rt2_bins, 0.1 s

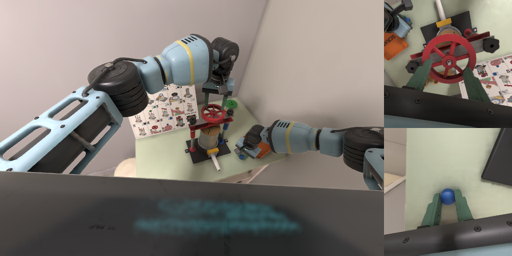R 443 -267 16, -1 0 -100, 69 72 0, 24. L 513 -71 326, -1 -1 -100, 18 98 -1, 58. Base. Camera 83 4 689, 64 3 -77, 5 -100 0

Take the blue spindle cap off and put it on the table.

0 128 128 128 128 128 128 255 128 128 128 128 128 128 120 128 128 128
